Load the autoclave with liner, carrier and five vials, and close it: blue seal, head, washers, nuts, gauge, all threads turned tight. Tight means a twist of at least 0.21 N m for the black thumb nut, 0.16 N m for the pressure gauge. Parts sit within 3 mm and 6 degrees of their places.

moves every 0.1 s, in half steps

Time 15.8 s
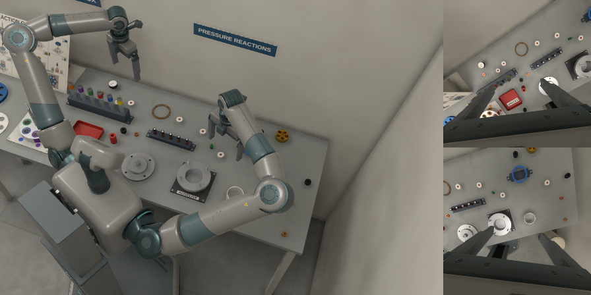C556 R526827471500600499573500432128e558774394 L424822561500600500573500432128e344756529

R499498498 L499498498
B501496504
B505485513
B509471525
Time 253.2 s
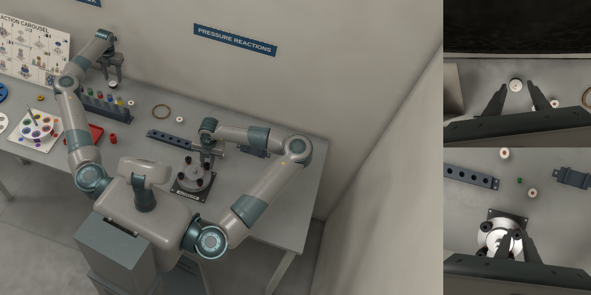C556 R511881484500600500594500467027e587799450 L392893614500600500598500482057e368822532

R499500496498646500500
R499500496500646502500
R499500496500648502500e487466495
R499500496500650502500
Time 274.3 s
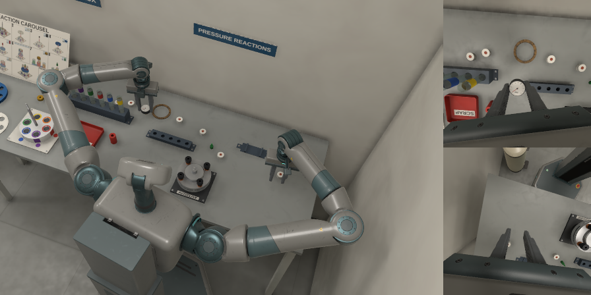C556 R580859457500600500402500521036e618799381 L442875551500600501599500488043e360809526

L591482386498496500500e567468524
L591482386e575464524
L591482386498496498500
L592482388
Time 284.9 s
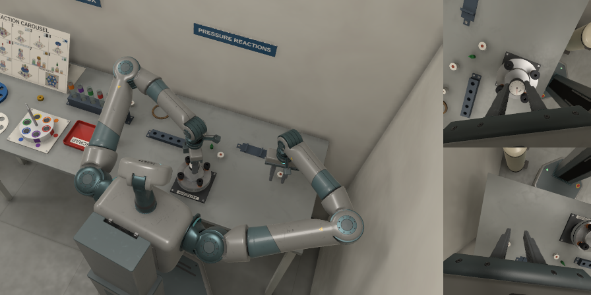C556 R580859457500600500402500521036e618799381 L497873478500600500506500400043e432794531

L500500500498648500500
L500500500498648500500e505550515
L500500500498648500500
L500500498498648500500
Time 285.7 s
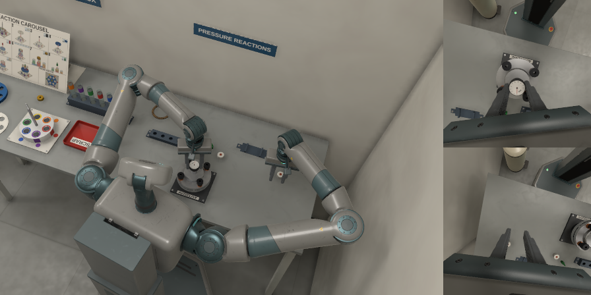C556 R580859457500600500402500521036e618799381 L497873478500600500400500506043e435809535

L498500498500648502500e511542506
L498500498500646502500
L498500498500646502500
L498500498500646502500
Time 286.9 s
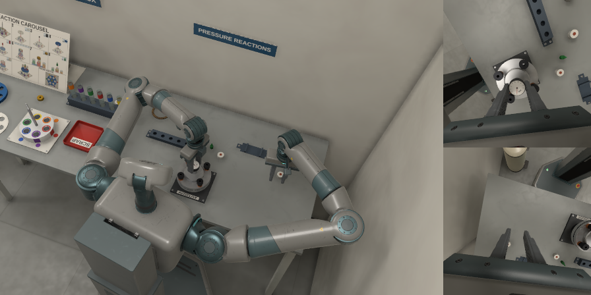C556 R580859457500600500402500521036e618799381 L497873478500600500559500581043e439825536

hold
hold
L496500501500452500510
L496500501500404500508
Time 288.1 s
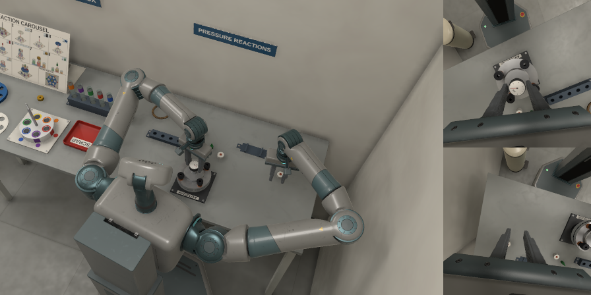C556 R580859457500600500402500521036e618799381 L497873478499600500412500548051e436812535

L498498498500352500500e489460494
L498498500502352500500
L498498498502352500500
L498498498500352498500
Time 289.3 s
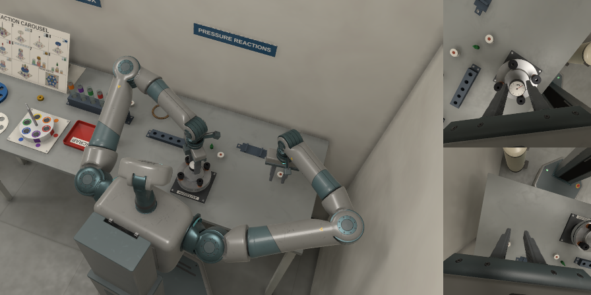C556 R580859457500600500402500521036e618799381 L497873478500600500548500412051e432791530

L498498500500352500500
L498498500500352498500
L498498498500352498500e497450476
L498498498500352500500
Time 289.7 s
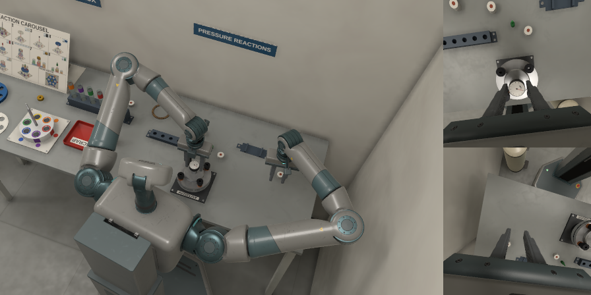C556 R580859457500600500402500521036e618799381 L497873478500600500598500479051e431782526

L498498498500352500500
L498500498500368500500
L498500500500448500500
L496498501500540500482e498516509
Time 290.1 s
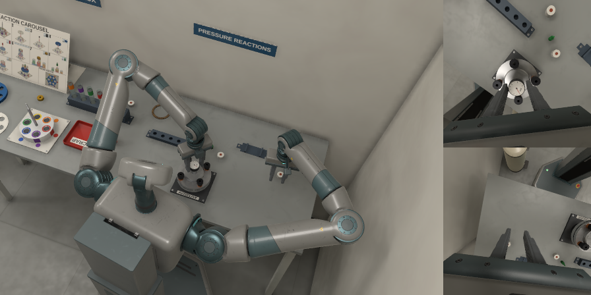C556 R580859457500600500402500521036e618799381 L498873478500600500587500549051e432775522

L496498501500610500500
L498498500500638498500
L498498500500648498500
L498498500500650498500e500554529
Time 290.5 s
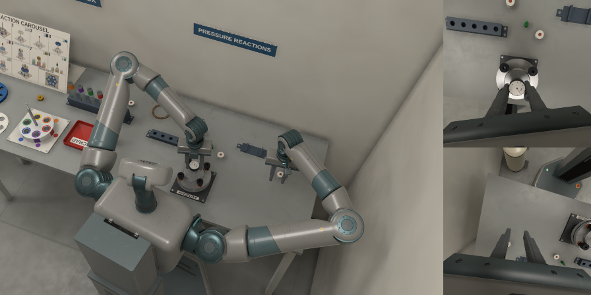C556 R580859457500600500402500521036e618799381 L497873478499600500599501483043e432782526

L498498500500650498500
L500498500500648498500
L500498500500648498500
L500498500500648498500
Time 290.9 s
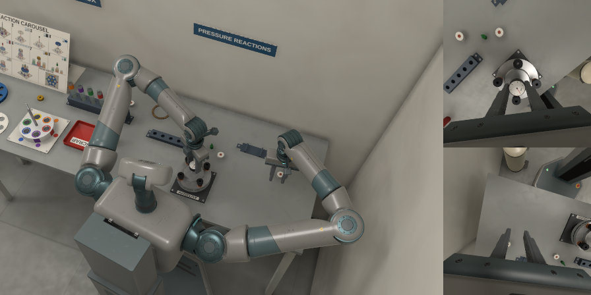C556 R580859457500600500402500521036e618799381 L497873478500600500551501414043e432790530

L500498500498648500500e504548518
L500498500498648500500
L500498500498648500500
L500498500498648500500
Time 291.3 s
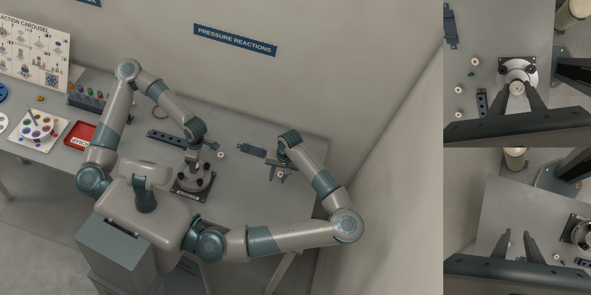C556 R580859457500600500402500521036e618799381 L497873478500600501478500402043e433798532

L500498500498648500500e505548513
L500498498498648500500
L500498498498648500500
L500498498498648500500
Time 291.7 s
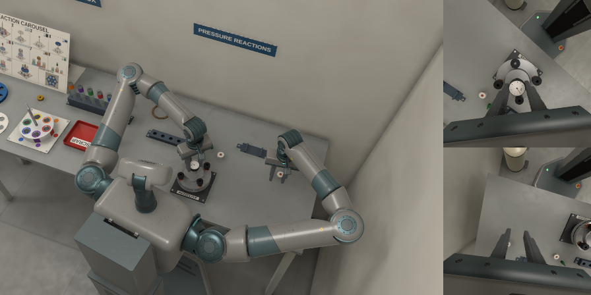C556 R580859457500600500402500521036e618799381 L497873478500600501407501462043e434805534

L498498498498648500500e508542507
L498498498498648502500
L498498498500648502500
L498498498500648502500
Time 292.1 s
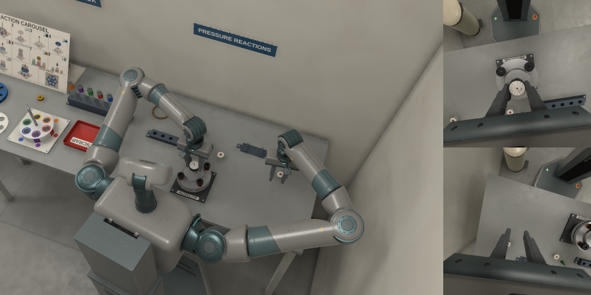C556 R580859457500600500402500521036e618799381 L497873478501600500411501545043e435812535

L498498498500648502500
L498498498500648502500e509536504
L498498498500648502500
L498498498500648502500
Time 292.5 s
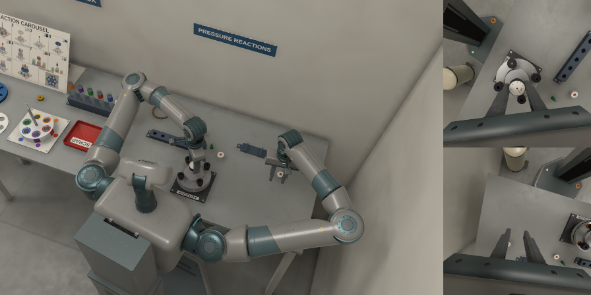C556 R580859457500600500402500521036e618799381 L497873478500600500476500597043e437819536

L498498500500648502500
L498498500502640500500
L498498500502600500500
L498498500502554500500
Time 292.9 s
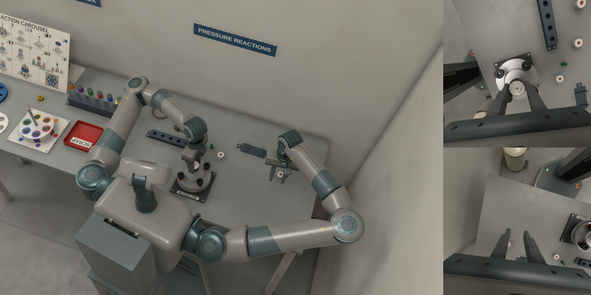C556 R580859457500600500402500521036e618799381 L497874478500600500552500585043e439825536

hold
hold
hold
hold
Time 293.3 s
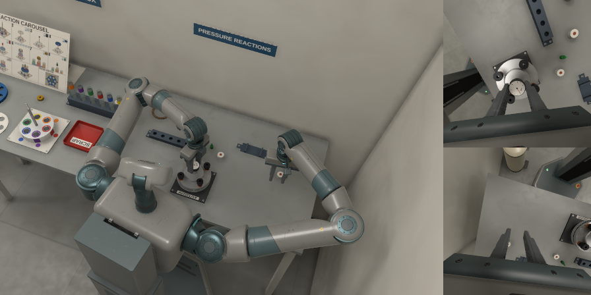C556 R580859457500600500402500521036e618799381 L497874478500600500559500581043e439825536

L498498500502452500510e485446499
L498498500502406500508
L496498501502368500500e479432498
L495498497500356500500
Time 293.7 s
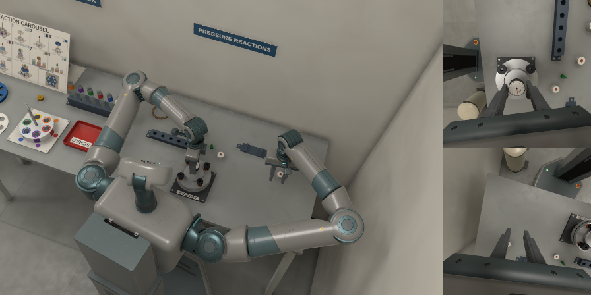C556 R580859457500600500402500521036e618799381 L497874478500600500511500599051e437817536

L498498498500352498500
L498498498500352498500
L498498500500352500500e487462497
L498498498500354500500
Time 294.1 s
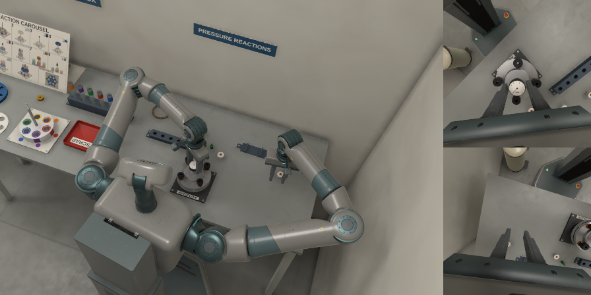C556 R580859457500600500402500521036e618799381 L497874478500600500432500573051e435811535

L498498498500356500500
L498498498500360500500e493480497
L498498498500360500500
L498498500500358500500
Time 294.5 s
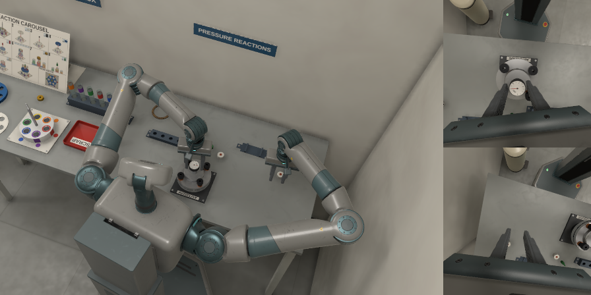C556 R580859457500600500402500521036e618799381 L497874478500600500400500500051e434805534

L498498500502356500500
L496498499500354500500
L498498498500354500500
L498498498500352500500e492458490
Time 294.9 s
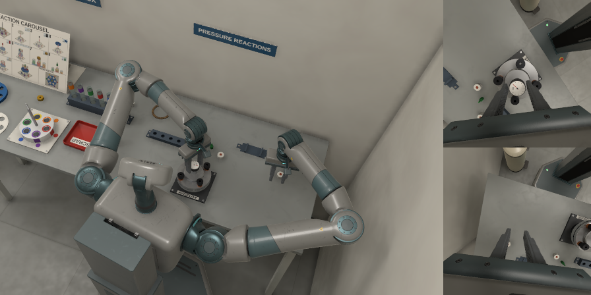C556 R580859457500600500402500521036e618799381 L497873478500600500433500425051e433800533

L498498498500352500500
L498498498500352500500
L498498498500352500500e494454483
L498498498500350500500
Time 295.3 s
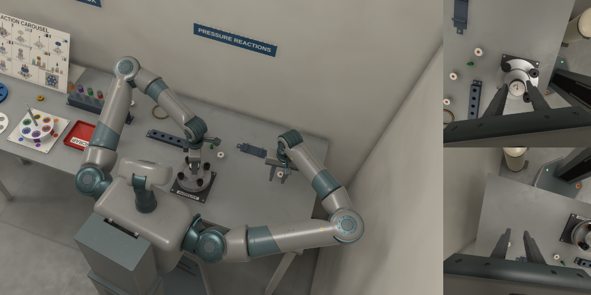C556 R580859457500600500402500521036e618799381 L498874478500600500513500401051e432792530

L498498498500360500500
L498498500500434500500
L496500501500528500481e499512506
L496500499500602500500
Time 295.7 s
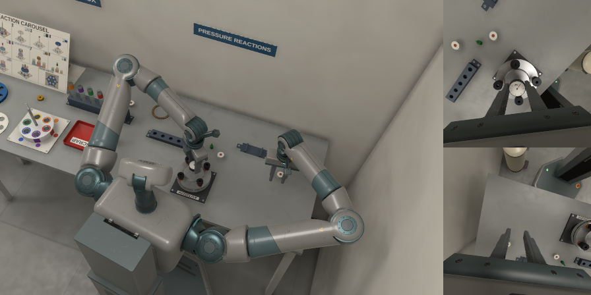C556 R580859457500600500402500521036e618799381 L497873478500600500541500409043e432787528

L498500498500636500500
L498500498500644500500
L498500498500646500500e506548517
L498500500500646500500
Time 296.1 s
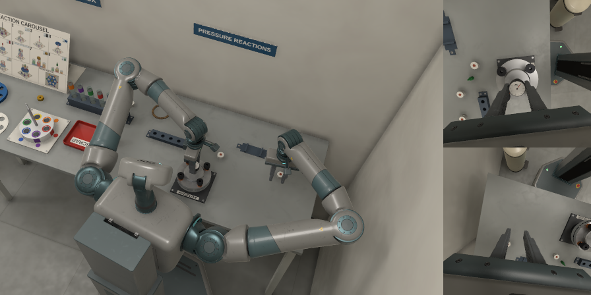C556 R580859457500600500402500521036e618799381 L497873478500600500461500408043e433795531

L498500500500646500500
L498500500500646500500
L498500500498646500500e506544511
L498500500498648500500
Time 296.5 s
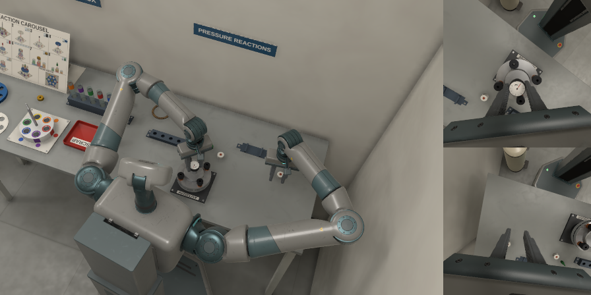C556 R580859457500600500402500521036e618799381 L497874478500600500405500469043e434802533

L498500500498648500500
L498500500500646500500
L498500500500646500500e510542506
L498500500500646500500
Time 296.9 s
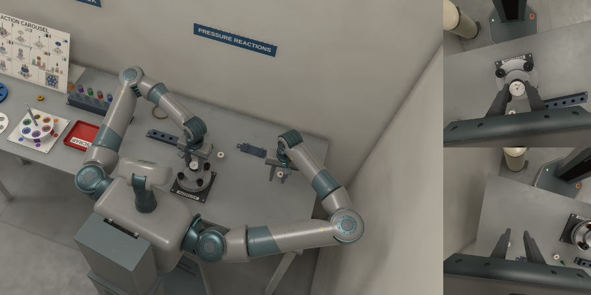C556 R580859457500600500402500521036e618799381 L497874478500600500413500550043e435809535

L498500502500648500500
L498500498500650500500
L498500500500648500500e507536505
L496500499500610500500
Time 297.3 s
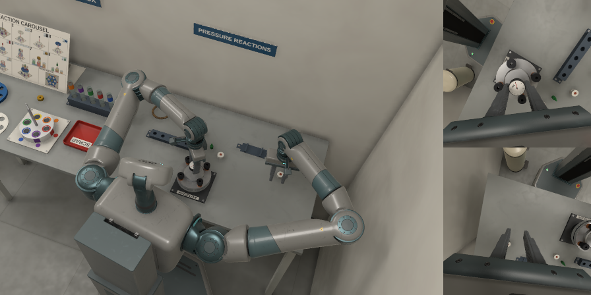C556 R580859457500600500402500521036e618799381 L498874478500600500478500597043e436815536

L496498499500564500500
hold
hold
hold
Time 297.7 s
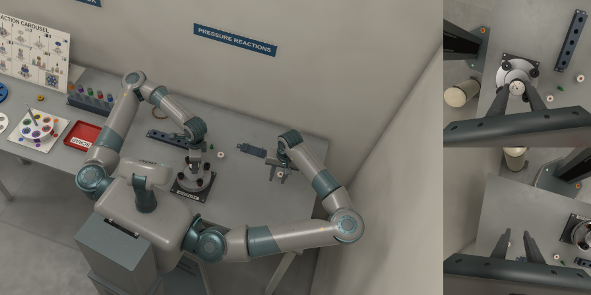C556 R580859457500600500402500521036e618799381 L497874478500600500494500600043e437817536

hold
L498498500500504500510
L498494500500504500508
L498476500
L494456499500502500508
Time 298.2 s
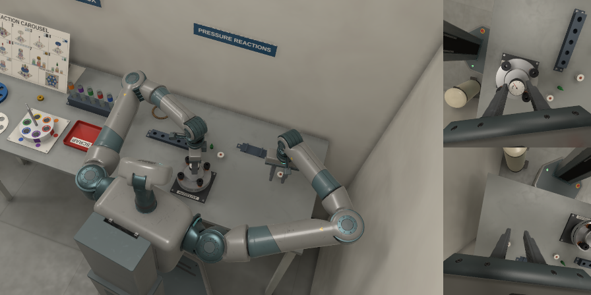C556 R580859457500600500402500521036e618799381 L497873478500600500495500600051e437816536

L484440503
L469436509500500500515
L447436520
L425438531
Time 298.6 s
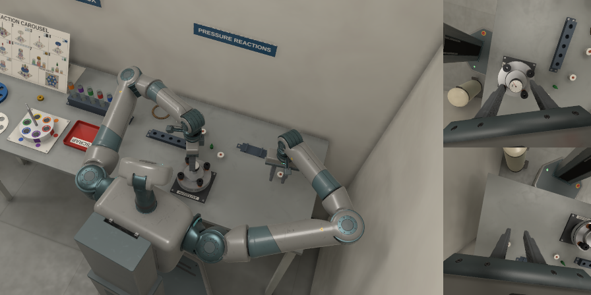C556 R580859457500600500402500521036e618799381 L494863479500600500495500600071e432810536

L408438539e389456506
L402440540e373444499
L404440538e376450495
L413446533e390470494
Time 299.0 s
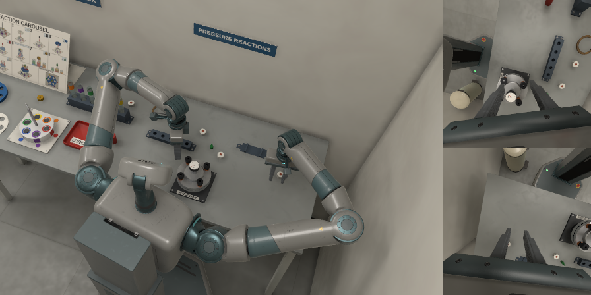C556 R580859457500600500402500521036e618799381 L478853486500600500495500600071e412802536

L426454529
L442466523
L462478514
hold
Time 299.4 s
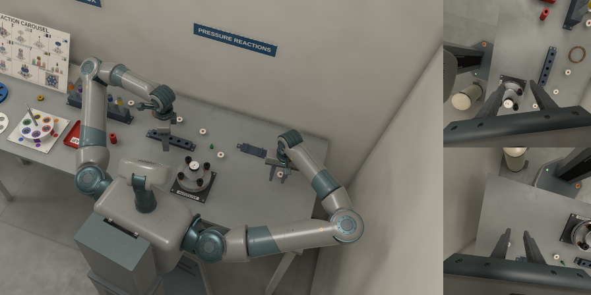C556 R580859457500600500402500521036e618799381 L468846490500600500495500600071e399800535

hold
hold
hold
hold
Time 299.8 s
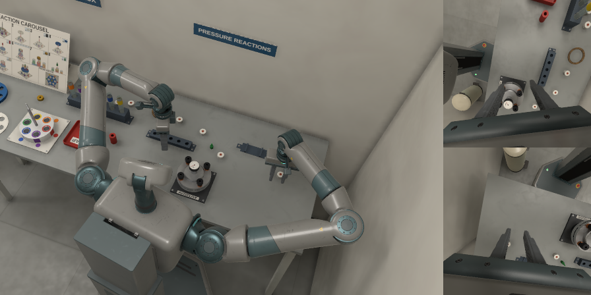C556 R580859457500600500402500521036e618799381 L467846491500600500495500600071e399800535

L498498498
hold
hold
hold
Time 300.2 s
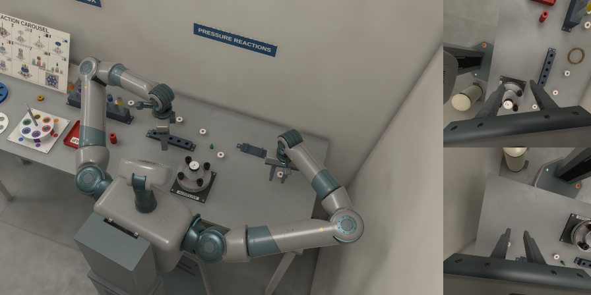C556 R580859457500600500402500521036e618799381 L467846491500600500495500600071e399800535

hold
hold
hold
hold
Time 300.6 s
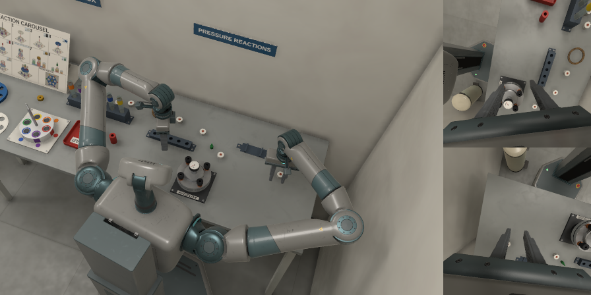C556 R580859457500600500402500521036e618799381 L467846491500600500495500600071e399800535

done
